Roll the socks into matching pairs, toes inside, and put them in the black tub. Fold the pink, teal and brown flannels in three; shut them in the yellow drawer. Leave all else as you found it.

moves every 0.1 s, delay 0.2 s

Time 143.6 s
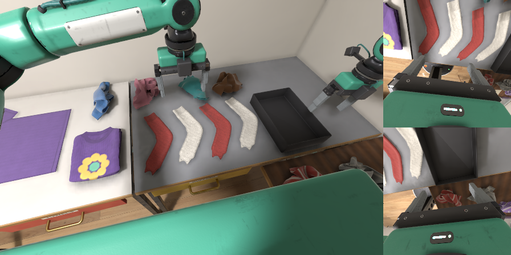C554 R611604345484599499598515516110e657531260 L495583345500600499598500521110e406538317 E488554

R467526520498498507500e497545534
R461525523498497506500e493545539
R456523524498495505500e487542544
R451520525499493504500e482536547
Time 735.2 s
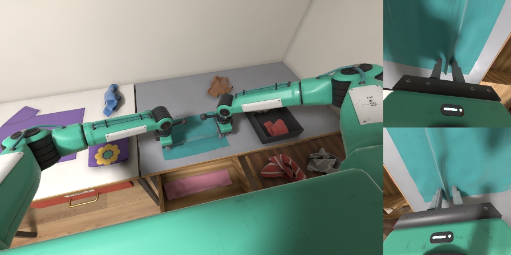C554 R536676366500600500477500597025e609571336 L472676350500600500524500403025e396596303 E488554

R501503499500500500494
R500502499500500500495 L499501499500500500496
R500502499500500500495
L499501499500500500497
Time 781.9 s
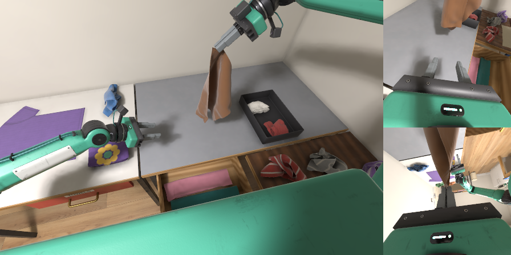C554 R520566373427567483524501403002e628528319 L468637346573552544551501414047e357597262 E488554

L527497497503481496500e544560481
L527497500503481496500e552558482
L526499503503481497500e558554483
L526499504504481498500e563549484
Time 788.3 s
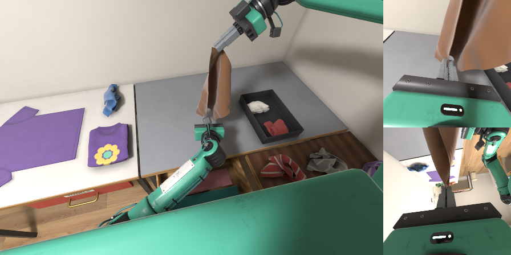C554 R519566373427567483524501403002e628528319 L518639367498528596600500503005e448647258 E488554

hold
hold
L499499498501500500504
hold
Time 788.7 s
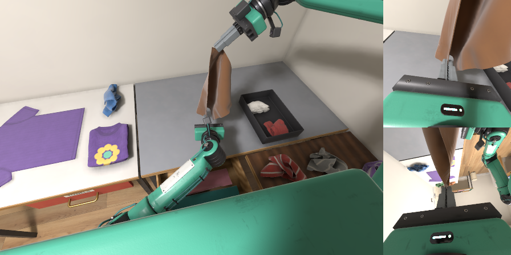C554 R519566373427567483524501403002e628528319 L518639367498528596600500503002e448647258 E488554

L500499499500500500500
hold
hold
hold
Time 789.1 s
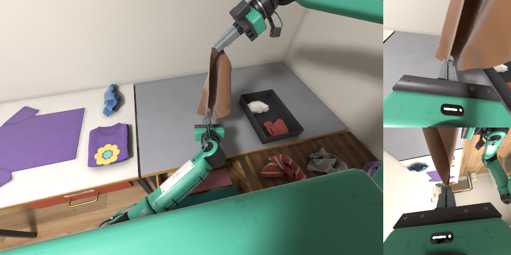C554 R519566373427567483524501403002e628528319 L518639366498527596600500503002e448647258 E488554

hold
hold
hold
hold
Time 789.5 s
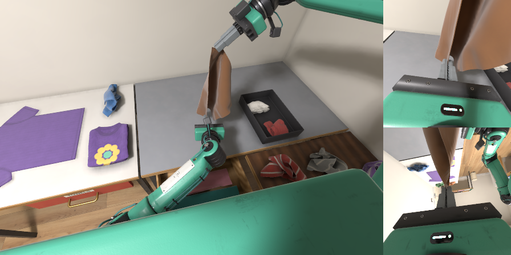C554 R519566373427567483524501403002e628528319 L518639366497527596600500503002e448647258 E488554

L498498498
hold
hold
hold
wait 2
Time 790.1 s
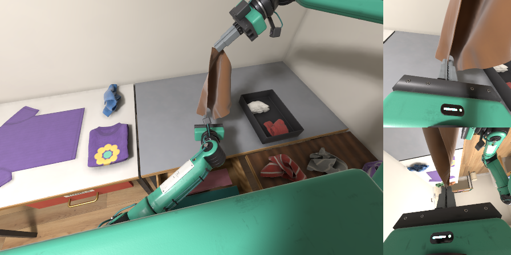C554 R519566373427567483524501403002e628528319 L518639366497527596600500503002e448647258 E488554

hold
hold
hold
hold
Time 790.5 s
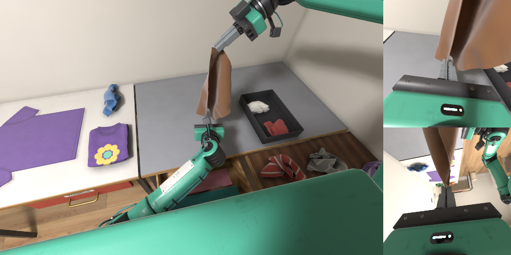C554 R519566373427567483524501403002e628528319 L518639366497527596600500503002e448647258 E488554

R501500497 L495498496498502502500
R503502495500500501500 L490496493496504503500
R505502494 L487496491495505504500
R506502494499501502500 L486496490494506505500
R506502494499500502500 L486496489493507505500
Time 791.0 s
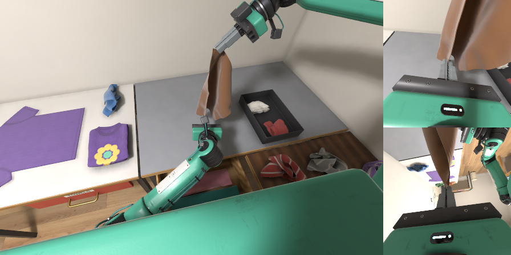C554 R520567372427566483524501403002e629528318 L515638365500531595600503499002e445647258 E488554

R506502493499500502500 L484496489493507505500e478498505
R506502493500500502500 L483496489492507506500e476497507
R506503492500500502500 L482496487492508506500
R507504492499500503500 L482494487491508507500
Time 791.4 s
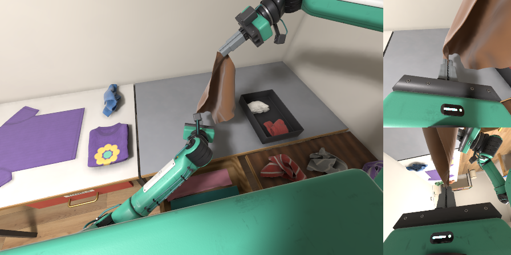C554 R523568370425564482523501403002e632531316 L509637360507541591599510488002e437648258 E488554

R508504491499500503500 L482494486491509507500
R508505491499500503500 L482493486491509507500
R507506491 L481492486490509507500
R507507491500500502500e507506493 L480491486490510508500
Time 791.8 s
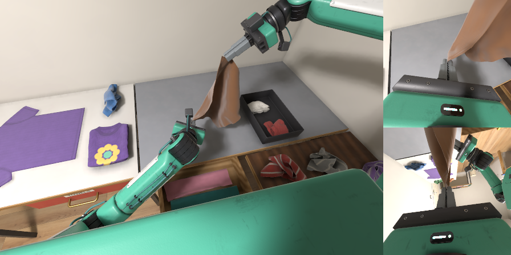C554 R526570368423561482523501403002e636534312 L502635356512552585596517476002e427646261 E488554

R507508490499500503500e508505491 L480491485490510508500
R507509489499500503500 L480490485489510508500
R507509489499500503500 L481489485489510508500e481486517
R507510490500500503500 L481488485489510508500
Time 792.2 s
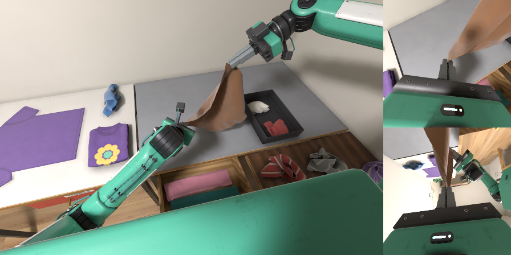C554 R530574364420557481523500403002e640537308 L493631349518567572588523457002e418642265 E488554

R506511489499500503500 L481489485489510508500
R505512489499500503500 L482488485489511508500
R504512489499500503500 L482486486489511508500
R503512488499500503500 L483485486490510508500
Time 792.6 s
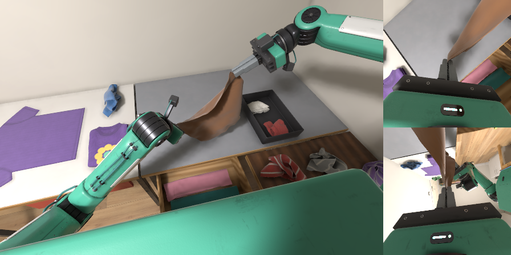C554 R533579360417553481523501403002e644541304 L485627343519580558577525441002e410637271 E488554

R503512488500500503500 L484486486490510508500e486479522
R503513488500500503500 L485486487489510508500e481473526
R502513488499500503500 L485485487489510508500e480469526
R501514489499500503500 L486485488490510508500e482469523
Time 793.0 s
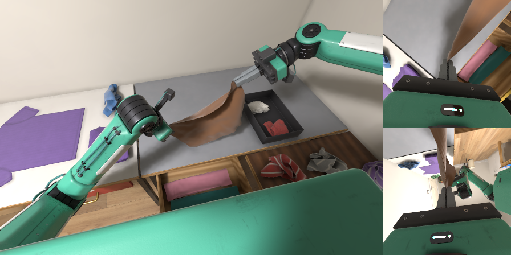C554 R535584356415549480523501403002e646545300 L479622338517588544565524428002e405630279 E488554

R501514488499500503500 L487486488490510508500e483468522
R500514488499500502500 L489486488490509507500e481464522
R500513489500500502500 L489485489491509507500e479459521
R499512489500500502500 L490485490491509506500e481459518
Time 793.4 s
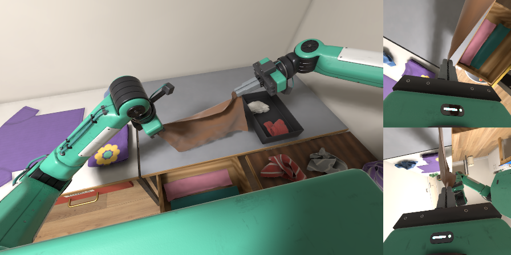C554 R536591350413544479523500403002e649548297 L473615333510596526549518415002e397616289 E488554

R499511489499500503500 L490486490491508506500e485462516
R498511490 L491487490492507506500e488465514
R498511490500500502500 L493488491493507506500e491467512
R498510491500500502500 L493488492493507505500e493470510
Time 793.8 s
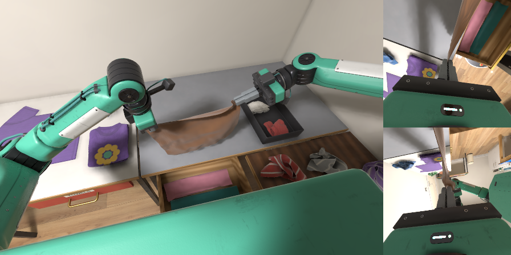C554 R536596347411541479523501403002e650550295 L469610329504599514538511408002e389599297 E488554

R499510491499500502500 L493489492493506504500e494473508
R499509492 L493490492494506504500e496475507
R499507494500500501500 L494491493495505504500e495479505
R500504496 L496494495e498487503
